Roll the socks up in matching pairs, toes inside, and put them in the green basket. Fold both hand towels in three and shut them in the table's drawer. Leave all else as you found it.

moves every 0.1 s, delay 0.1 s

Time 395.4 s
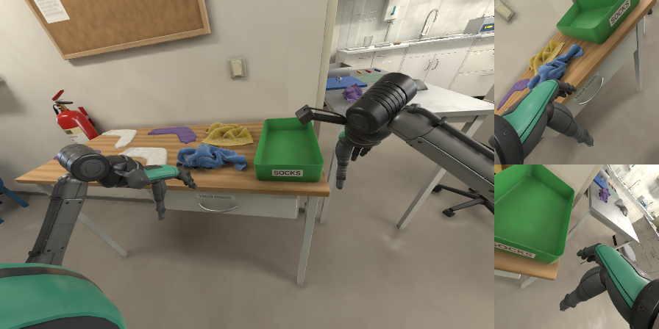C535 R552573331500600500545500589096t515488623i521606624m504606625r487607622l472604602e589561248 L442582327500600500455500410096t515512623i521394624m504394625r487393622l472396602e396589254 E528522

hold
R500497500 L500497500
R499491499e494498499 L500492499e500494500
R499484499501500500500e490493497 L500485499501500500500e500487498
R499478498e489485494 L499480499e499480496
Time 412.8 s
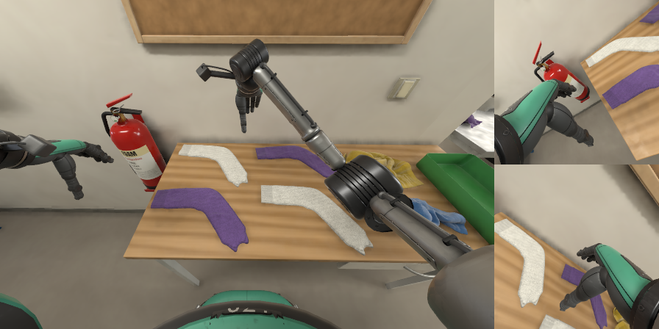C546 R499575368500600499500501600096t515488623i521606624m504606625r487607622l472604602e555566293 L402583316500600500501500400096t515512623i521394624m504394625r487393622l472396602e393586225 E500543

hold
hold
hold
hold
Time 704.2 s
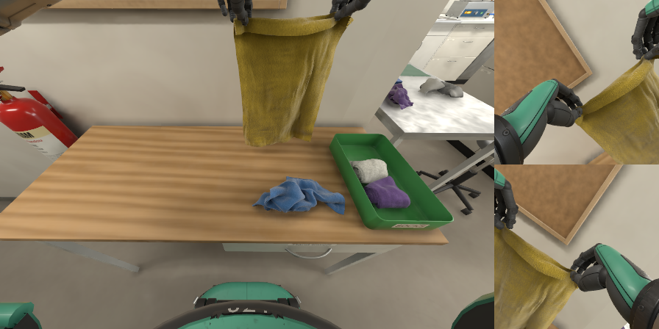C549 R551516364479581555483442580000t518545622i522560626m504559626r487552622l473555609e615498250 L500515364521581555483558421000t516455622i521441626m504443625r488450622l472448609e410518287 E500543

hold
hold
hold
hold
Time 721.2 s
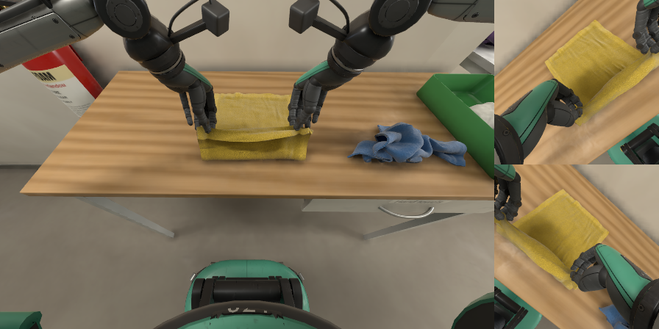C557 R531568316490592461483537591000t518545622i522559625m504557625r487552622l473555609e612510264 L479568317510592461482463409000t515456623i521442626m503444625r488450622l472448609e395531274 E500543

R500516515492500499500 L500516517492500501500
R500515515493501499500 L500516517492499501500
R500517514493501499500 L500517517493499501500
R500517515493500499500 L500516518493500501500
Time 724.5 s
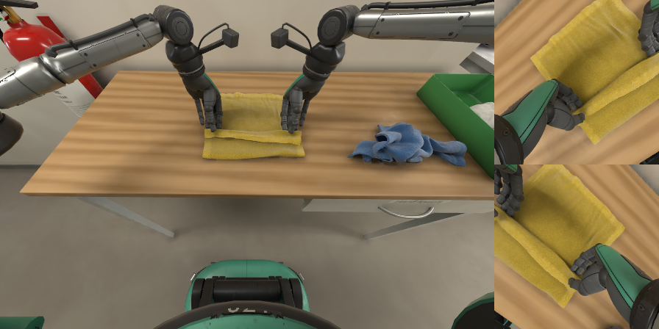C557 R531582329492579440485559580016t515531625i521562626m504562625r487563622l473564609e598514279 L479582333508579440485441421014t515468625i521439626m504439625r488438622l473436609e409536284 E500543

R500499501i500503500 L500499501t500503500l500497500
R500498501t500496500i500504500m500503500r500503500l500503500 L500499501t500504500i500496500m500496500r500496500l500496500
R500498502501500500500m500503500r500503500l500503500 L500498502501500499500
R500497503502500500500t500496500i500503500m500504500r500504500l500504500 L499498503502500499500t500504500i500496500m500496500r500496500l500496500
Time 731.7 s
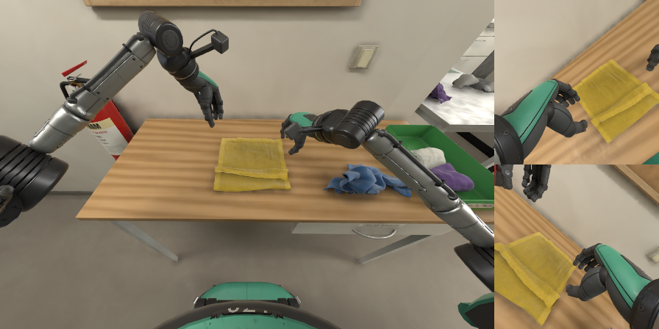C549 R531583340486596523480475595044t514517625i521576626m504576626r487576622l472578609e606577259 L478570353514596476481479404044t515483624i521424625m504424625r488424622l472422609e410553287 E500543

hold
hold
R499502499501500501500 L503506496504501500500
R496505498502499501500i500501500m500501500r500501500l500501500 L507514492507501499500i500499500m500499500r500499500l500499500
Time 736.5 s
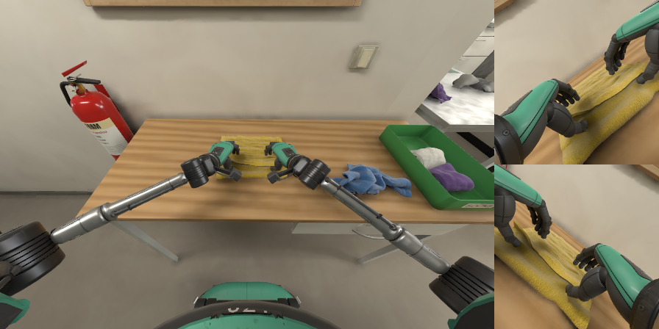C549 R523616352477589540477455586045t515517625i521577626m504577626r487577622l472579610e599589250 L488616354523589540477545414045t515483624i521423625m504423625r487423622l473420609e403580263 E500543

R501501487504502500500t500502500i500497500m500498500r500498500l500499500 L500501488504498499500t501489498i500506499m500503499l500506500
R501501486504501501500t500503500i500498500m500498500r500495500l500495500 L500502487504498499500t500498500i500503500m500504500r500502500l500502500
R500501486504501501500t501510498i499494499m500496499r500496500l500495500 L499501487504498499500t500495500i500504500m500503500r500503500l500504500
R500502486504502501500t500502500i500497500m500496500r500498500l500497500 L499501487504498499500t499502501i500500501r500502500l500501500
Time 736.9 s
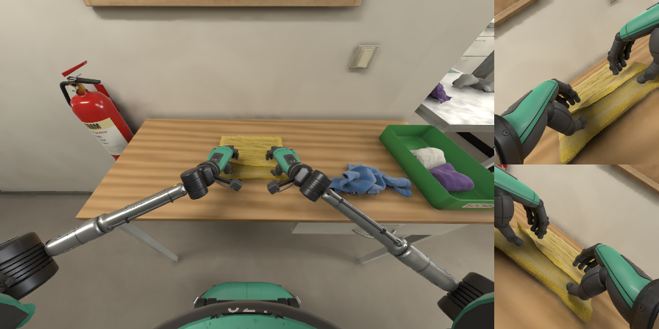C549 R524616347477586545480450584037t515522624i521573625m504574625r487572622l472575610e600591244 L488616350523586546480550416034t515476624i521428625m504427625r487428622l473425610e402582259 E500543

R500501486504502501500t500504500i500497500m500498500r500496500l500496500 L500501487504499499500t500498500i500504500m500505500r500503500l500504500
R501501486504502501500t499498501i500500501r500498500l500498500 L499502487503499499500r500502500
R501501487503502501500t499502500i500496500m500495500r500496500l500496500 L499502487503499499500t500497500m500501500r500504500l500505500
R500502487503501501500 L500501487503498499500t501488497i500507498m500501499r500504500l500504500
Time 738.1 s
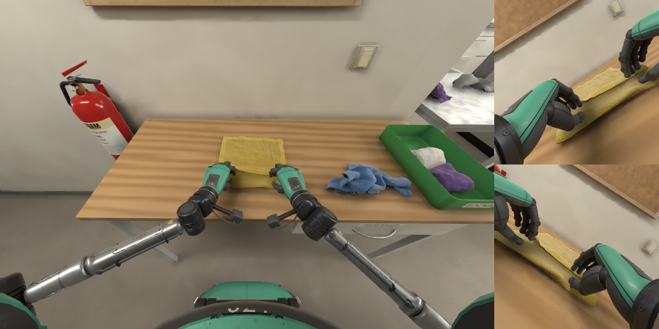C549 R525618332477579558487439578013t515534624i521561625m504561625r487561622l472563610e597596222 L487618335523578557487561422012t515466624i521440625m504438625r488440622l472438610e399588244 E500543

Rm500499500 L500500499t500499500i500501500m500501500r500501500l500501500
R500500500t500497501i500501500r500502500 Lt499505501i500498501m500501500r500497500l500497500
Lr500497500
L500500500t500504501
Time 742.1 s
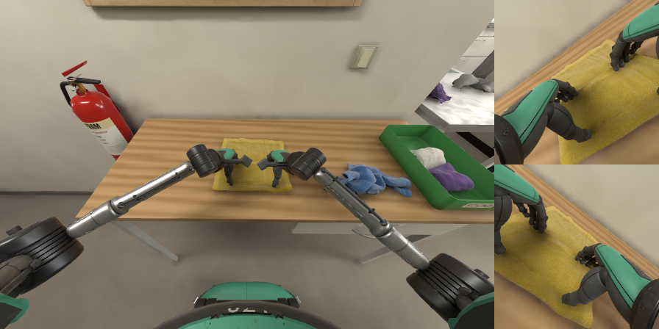C549 R523619340485599507489491599079t515498624i521592625m504591625r487592622l472593608e592593253 L488620344515599507490508401078t515502624i521408626m504409626r487408622l473408608e408583266 E500543

R500501503t499495499i500503500m500505500r500505499l500504499 L500500503t498504500i500497500m500496500r500497500l499496498
R500501503500500500500t499494499i500505500m500504500r500507499l500504498 L500501503t498504500i500497500r500497500l499496498
R500500503m500502500r500504500l500503499 L500501503500500500500t498504500i500496500m500496500r500496500l500495498
R500500503500500500500t499495499i500503500m500502500l500503499 L500500503t498504499i500496500m500496500r500496500
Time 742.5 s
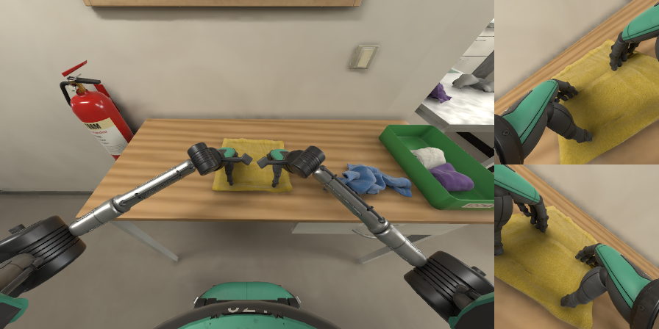C549 R523620341485599506489492599089t515493624i521597625m504598625r487599621l472597606e592593254 L488620345515599506490508401087t515506624i521404626m504404626r487404622l473406607e409583267 E500543

R500500503t499496499i500503500m500502500r500501500l500502499 L500500503t498504499i500497500m500496500r500496500l499495498
R500500503500500500500t499496499m500503500r500502500l500502499 L500501503500500500500t499505499i500496500m500496500r500496500l499496498
R500500503t499496499i500503500m500504500r500503500l500503499 L500500503m500497500r500496500
R500500502t499498499m500502500 L500500502i500498500m500497500l500497499
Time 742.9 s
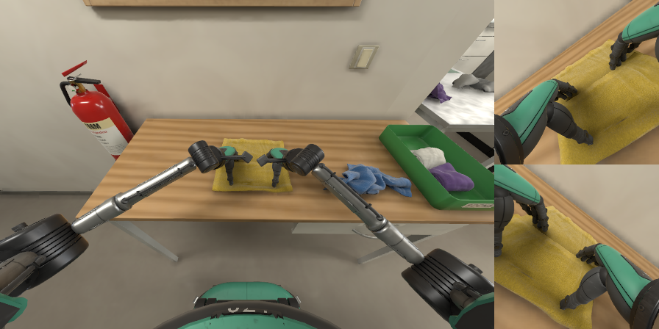C549 R523620343485599506489493599096t515489623i521601625m504601625r487601621l472599605e591593255 L488620346515599506490507401096t515511623i521398625m504399626r487399622l472400605e410582268 E500543

R500500502500500500500t499497499i500502500m500503500r500503500l500503498 L500500502500500501500t499502499i500498500m500497500r500497500l500497498
R500500502t498500499l500502499 L500500502t499501499
R500500502t499500499i500502499m500503500r500503500l499503498 L500500502500500500500i500498499m500498499r500498500l500498499
Rt499502500 Lt499498500m500499500l501500500
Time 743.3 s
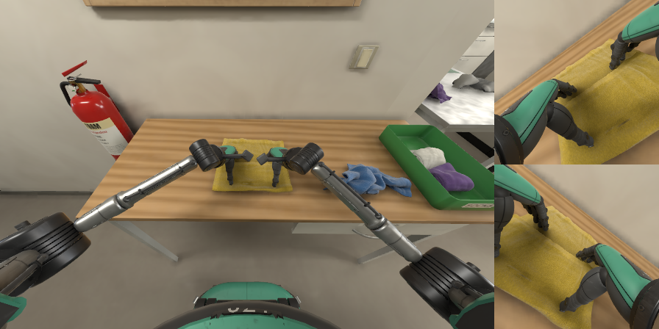C549 R523620343485599505490493599096t515487622i521602625m504604625r487604622l473601604e590593255 L488620347514599505490507401096t515513622i521396625m504396626r487395622l472397603e410582269 E500543

Rt499504501 Lt499497501l500499500
Rt500506502 Lt499496501
R500500501499500500500 Lt499496501
Lt500495501
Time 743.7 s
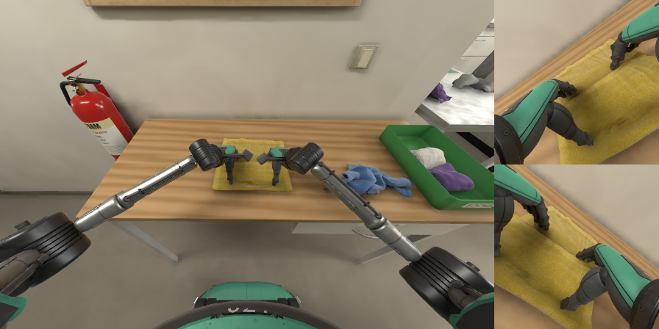C549 R523620344485599505490493599096t515490623i521601626m504605625r487606622l472600604e590593255 L488620347515599505490507401096t515511623i521395624m504395626r487394622l472397603e410582269 E500543

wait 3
Lt500499500
L500501501
hold
hold
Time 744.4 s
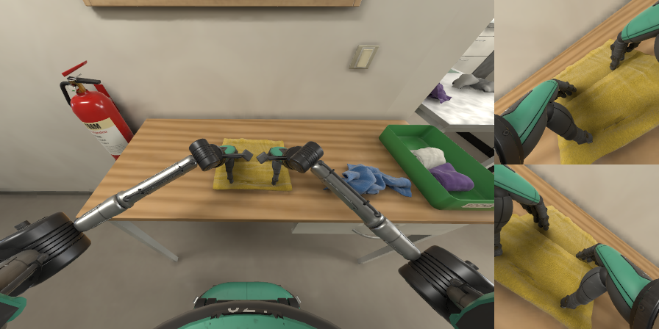C549 R523620344485599504489494599096t515492623i521601626m504605625r487606622l472600604e590593256 L488620347515599505490507401096t515508623i521395624m504395626r487394622l472397603e410582269 E500543

Lt500499500
L500500500500500500500
hold
Lt501499500
Rt501501500
hold
hold
Lt500499501
Rl500503498
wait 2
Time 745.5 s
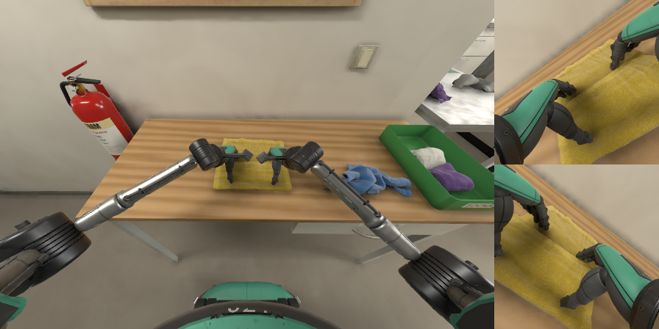C549 R523620344485599504489494599096t516492623i521601626m504605625r487606622l472601604e590593256 L488620347515599505490507401096t515507624i521395624m504395626r487394622l472397603e411582269 E500543

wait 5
Rt500501500
hold
hold
Lt501500500
hold
hold
hold
hold
Ri500504499
hold
hold
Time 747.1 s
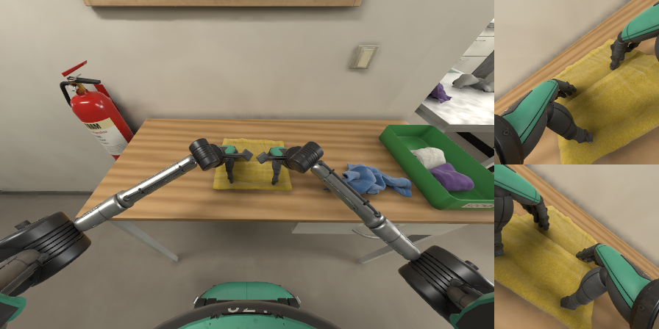C549 R523620344485599504489494599096t516493623i521601626m504605625r487606622l473600604e590593256 L488620347515599505490507401096t516507624i521395624m504395626r487394622l472397603e411582269 E500543

hold
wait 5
Lt500500499
hold
hold
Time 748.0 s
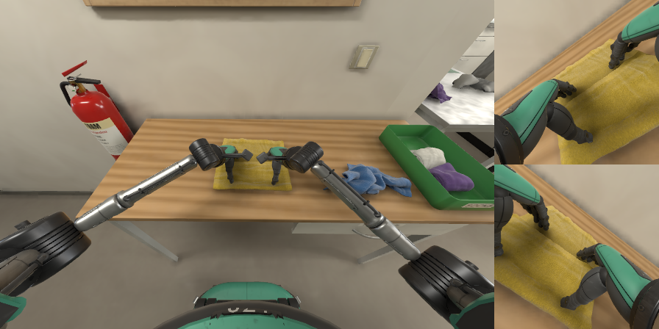C549 R523620344485599504489494599096t516492623i521604625m504605625r487606622l473601604e590593256 L488620347515599505490507401096t516507623i521395624m504395626r487394622l472397603e410582269 E500543

R500495500t500503501i500499500m500498500r500498500l499502499 L501496500t500497501i500502501m500502500r501503500l500501501e498496503
R500490500t499504502i500497501m500496500r500495500l499500500 L501490500t500496502i500504501m500504500r501504500l500502501
R500487500t499502502 L500487500t500496502
R500487499t499501501r500498500l500498501 L500487499i500504500
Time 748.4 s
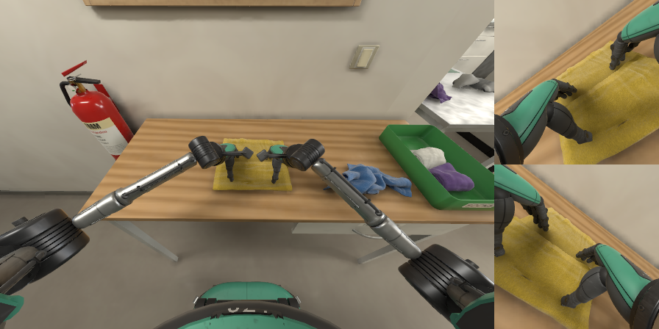C549 R523617344485599505489494599092t515495624i521601626m504602625r487602622l472600605e590592256 L489617347515599505490507401092t515505624i521399625m504398626r488398622l472399604e410581270 E500543

R500491498501500499500i500499500m500496500r500497500 L499491499t500498500i500501500m500499499r500505500l500502501
R501497497502500499500t500503500m500495500r500495500l500498501 L498496498501501500500t500493501i500503501m500501500r500506500l500504502
R502500495m500495500r500495500 L498499495t499500500i500503500m500502500r499500500l500498499
R503500493501499500500i500499499m500495500r500495500l500498501 L497500492501500501500t499498499i500504500m500505500r500503500l500501500
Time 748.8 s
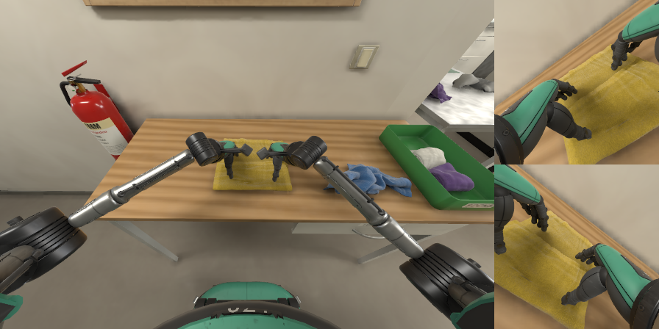C549 R523614343486599506490492599085t515497625i521596627m504598625r487598621l473597606e591592257 L488614346515599506489508401085t515500625i521402626m504399625r488403622l472402605e409580270 E500543

R504500491501499499500t500502499i500497498m500496500l500498501 L496500490502500501500i500503499m500505500r500504500
R504500490502500499500i500508498m500495500r500495500l500496502 L496499489t500498500i500504500m500505500r500504500l500505503
R504499489t500503500i500510498m500496500 L495499488501501500500t500497500i500505500m500505500r500504500l500506503
R505499488501499500500t500505500m500495500r500495500l500496501e512496491 L495499487t500495500i500506500m500505500r500504500l500508503
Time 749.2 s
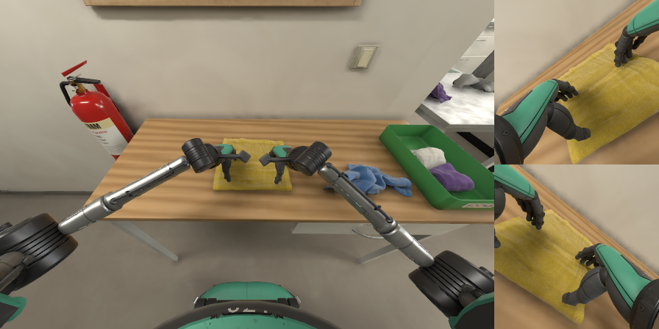C549 R525614339486599508489490599081t515500624i521599626m504592625r487592621l472593608e593592253 L486614342514599508489510401078t515499624i521407625m504405625r488406622l472403606e406580267 E500543

R506500487501499500500t500505500l500497501 L494500485501501500500m500505500r500504500
R506500487t500504500m500495500r500495500l500496501 L494500485t500496500i500505500m500505500r500504500l500505501
R505500487501500499500t500504500 L494500486501500501500t500496500m500505500r500504500
R505500487502499499500t500504500m500495500r500495500l500495500 L494500486502500501500t500496500i500505500m500505500r500504500l500504500
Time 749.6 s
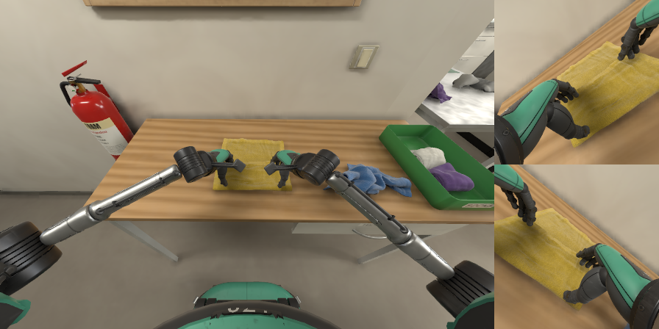C549 R528614334486599510488489599074t515505624i521602625m504586625r487587621l473588609e598591249 L484614336514599509488511401066t515493624i521414625m504411625r488411622l472412609e402580263 E500543

R505500488t500504500 L495500486t500496500m500505500r500504500
R505499489501499500500t500504500m500495500r500495500l500496500 L496500487501501500500i500502500m500501500r500507500l500505500
R504500490501500499500t500504500 L496499489t501487499i500506500m500503500
R503500491502500499500t500504500m500495500r500495500l500495500 L496500490501501500500t500496500i500505500m500505500r500503500l500505500
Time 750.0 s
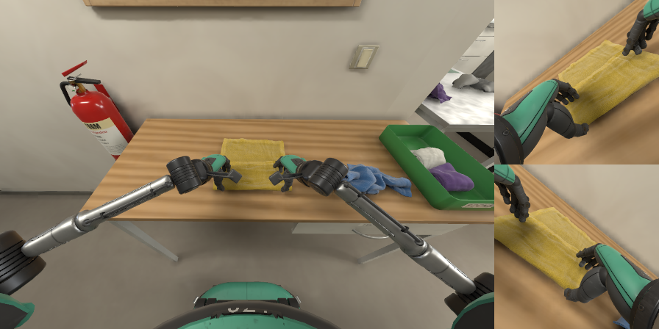C549 R530614329487598512487486598067t515510624i521602625m504581625r487581621l473583609e602589244 L482614331513598512487514402057t515489624i521418625m504416625r488418622l472417609e398579259 E500543

R502500493t500504500m500496500r500496500 L497500493t500496500i500505500r500504500
R502501495501499500500t500504500m500495500r500495500l500496500 L498501495501500501500t500498500i500504500m500505500r500505500l500504500
R501506497t500503500 L499507497501500501500m500505500r500505500
R501512498501500500500t500503500m500497500r500497500l500497500 L500512498m500501500r500504500l500503500
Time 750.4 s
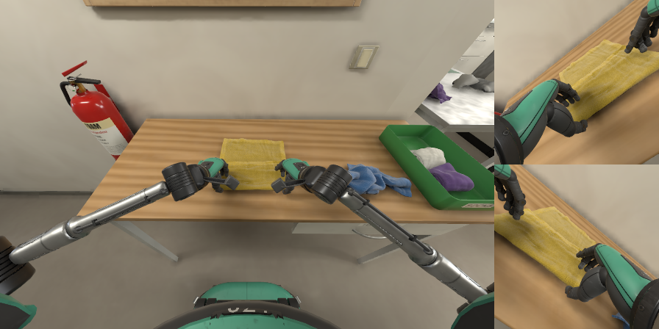C549 R531614326488598514486484598059t515515624i521602625m504575625r487576621l473578609e604589241 L481614328512598513486515402043t515482624i521424625m504422625r488423622l472422609e396579256 E500543

R500514498t500503500 L500513499501500500500t501489498i500506499m500503499
R500513499t500503500 L500512499t500499500i500501500m500501500
Rt500504500 L500508499t500491499i500505500m500504500
R500502500t500505499i500498500m500498499r500509500l500509500 Lt499504501i500498500m500502500
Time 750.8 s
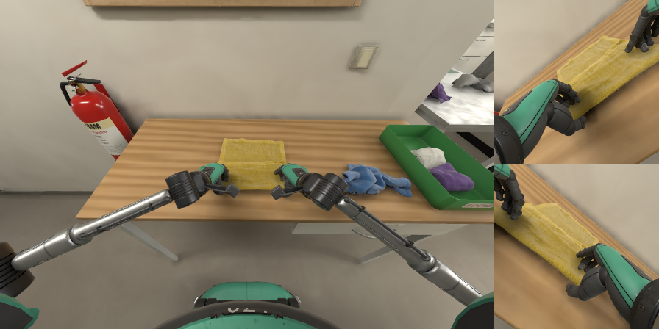C549 R531620326488598515487484598055t515518624i521602625m504573625r487574621l472576609e604589239 L480620328512598514486516402035t516476623i521428625m504425625r488426622l472424609e396580254 E500543

Rt500501500i500500499m500500499r500499500l501500500 Lm500501500
Ri500496499m500501500r500498500l500498500
Ri500494499m500501501l500496500
Ri500493499l500498500
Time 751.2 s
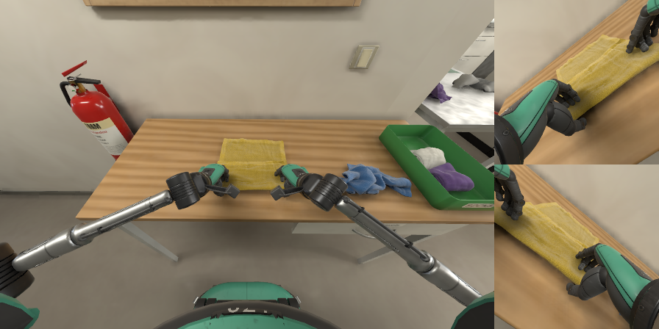C549 R531620326488598515487484598050t515520624i521596626m504573625r487575622l473577609e604589238 L480620328512598514486516402037t515479624i521427625m504427625r488426622l472424609e396580254 E500543

Ri500491499l500499500
R500500500t500501500i500489500
Ri500488500
Ri500488500
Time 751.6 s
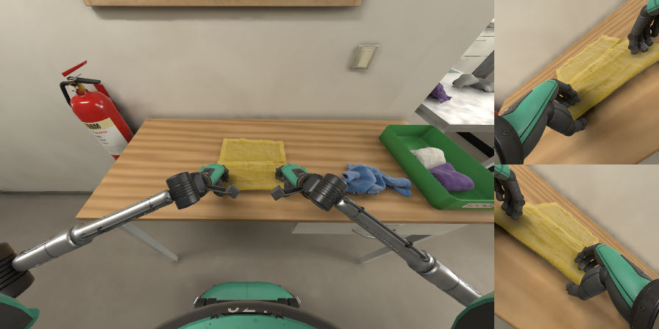C549 R531620326488598515487484598044t515520624i521584625m504573626r487574622l473576609e604589238 L480620328512598514486516402037t515479624i521427625m504427625r488426622l472424609e396580254 E500543

Rt501508499i500498500m500496499r500498500l500499500
Rt500499500i500499500m500500499r500499500l500500499
R500501500t500498500i500497500m500501500l500500499 L500501500
R500502500r500501500l500501500 L500502500
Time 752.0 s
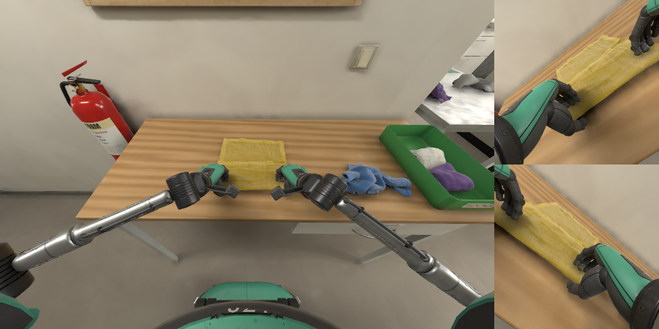C549 R531620326488598515487484598037t515523624i521577626m504572625r487573622l472575609e604589238 L480620328512598514486516402037t515479624i521427625m504427625r488426622l472424609e396580254 E500543

R500502500 L500502500
R500502500 L500502500
hold
hold
Rt500501500i500498500m500499500r500498500l500498500 Lt501499500m500501500r500502500l501502500
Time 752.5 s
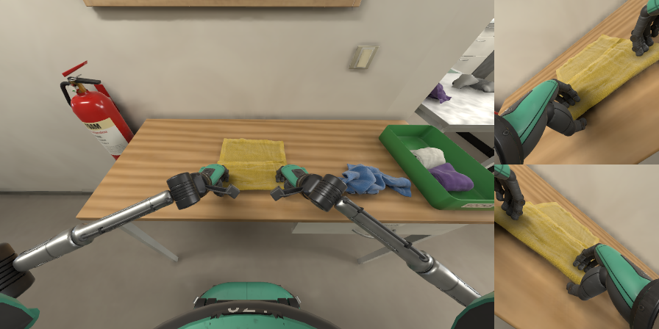C549 R531621326488598515486484598037t515521624i521574625m504573625r487574622l472576609e604590238 L480621328512598514486516402037t515479624i521426625m504426625r488426622l472424609e396580254 E500543

R499502501501500500500t500503500r500494500l500494500 L500502501t501498500r500505500l501505500
R499501501502500500500t501508498i500495499m500498499l500494500 L500502501502500499500t501492499i500503500m500502500
R500501501502500500500t501515497i500492498m500496499r500496500 L500501502t501485497i500507499m500503499
R500501502503500500500t501517496i500491498m500495499r500498500l500498500 L500501502502500500500t501482496i500509499m500505499r500502500l500502500
R500500502503500501500t501513497i500493499m500495500r500498500l500498500 L501500502503500500500t501483495i500510498m500506499r500503500l500502500
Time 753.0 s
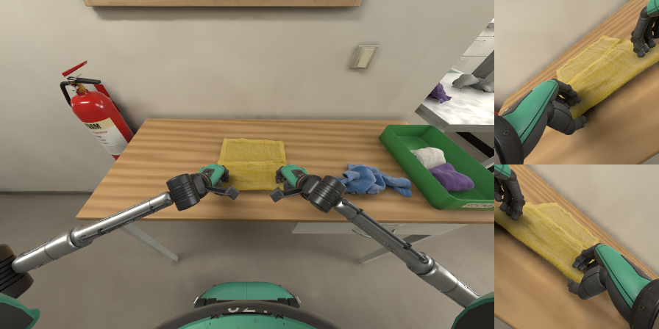C549 R531621326488598517486482597025t516529623i521568624m504571624r487568622l472570609e604590238 L480621328513598516486518403027t516471623i521430625m504428625r488431622l473429609e396581254 E500543

R500500501503500501500t501512496i500493498m500494499r500497500l500496500 L501501501503500499500t501488496i500508498m500506499r500504500l500504500
R500500501503500500500i500494499m500494499r500496500l500496500 L500501501503500499500t501492497i500507498m500506499r500504500l500504500
R500501501503500500500t500506498i500495499m500495499r500496500l500496500 L500501501504500499500t500495499r500504500l500504500
R499501502504500501500t500506498i500494499m500496499r500496500l500497500 L500501501504500500500t500494499i499506499m500504500
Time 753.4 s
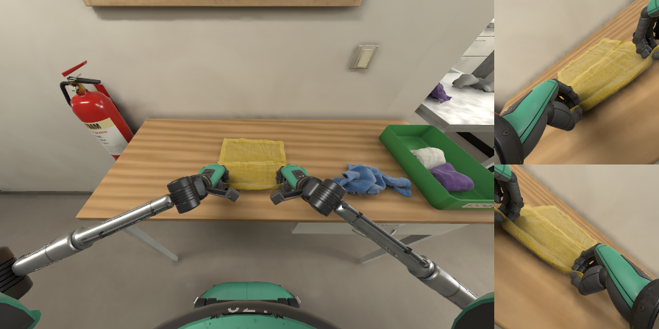C549 R531621327487597521487477596005t517543619i521561623m504564624r487565622l472566609e604590236 L481621329514597520486522403005t517457619i521438623m504435624r488435622l473433609e396581253 E500543

R500501502505500501500t500507498i500494499m500496499r500497500l500497500 L500501501504500500500t500493498i499506499m500504500r500503500l500503500
R500501501505500501500r500498500 L500501501504500499500i500507499
R500501501505500501500t500508497i500493498m500496499r500498500l500498500 L500501501505500499500t501492497i500508498m500505499r500503500l500503500
R500501501505500501500t500509497i500492498m500495499r500498500l500498500 L500501501506500499500t501491497i500509498
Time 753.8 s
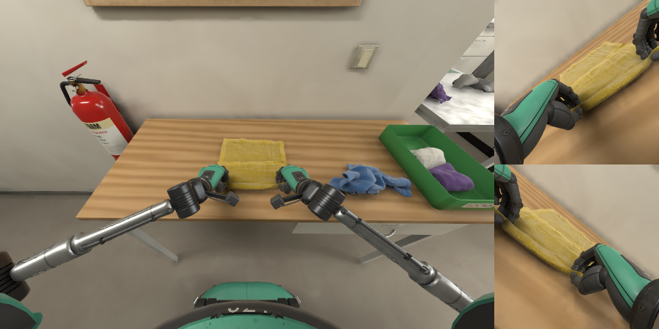C549 R530621328486595528487471595003t517543620i521560624m504562624r487561622l472562609e604590234 L481621330514595526486528405003t516456620i521438624m504437624r488438622l473437609e396582251 E500543

R500502501506500500500r500498500 L501502501506500499500r500503500l500502500
R499501501507500501500i499491497l501498500 L500501502507500499500t501490496i499509497m501505498l500502500
R499501501508500501500t500510496m501495499r500498500 L500501501508500498500i499510497r500502499
R500502500510500501500i499490497l500498500 L500501501510500498500
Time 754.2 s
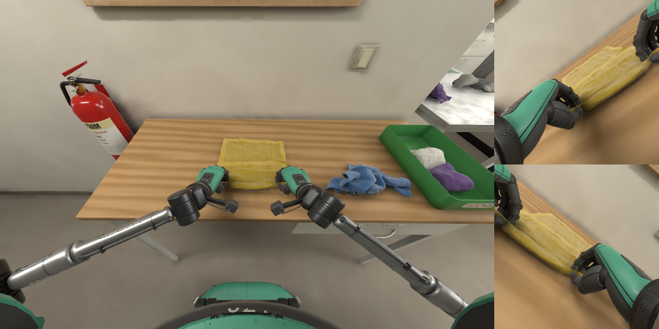C549 R530621329485592536487462592003t518543620i521560624m504561624r487558622l472560609e603591230 L481621330515592535487537408003t517456621i521439625m504439624r488441622l472439609e396583248 E500543

R500502500510500502500 L500502501511500498500l500501500
R500501500507499501500t500511496m500495498r500499500 L501502501508500499500t501489496r500501500
Ri500490497m500494498l500499500 L501501500m500505499
R500501501501500500500r500499500
